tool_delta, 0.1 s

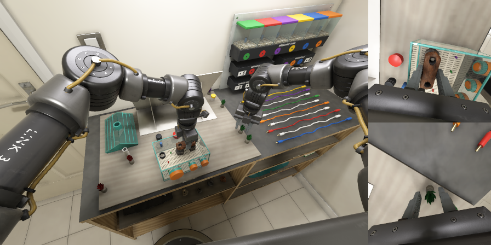R 287 594 486, 0 100 0, 90 0 -44, 41. L 10 561 375, -1 100 0, 34 1 -94, 33. Base. Head -9 49. Camera 1463, 0 75 66, 100 0 0

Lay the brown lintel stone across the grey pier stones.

R499500500500500500500 L500501511500500500467
